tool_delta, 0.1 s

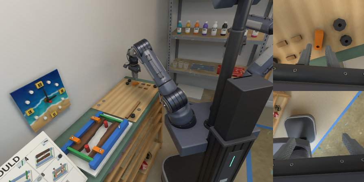R 629 456 1049, 0 100 0, 98 0 20, 110. L -60 660 1167, 0 100 0, -60 0 80, 32. Base. Camera 1591, -4 56 83, 100 7 0

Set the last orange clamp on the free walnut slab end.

R500500500500500500500 L500500502 B500500500
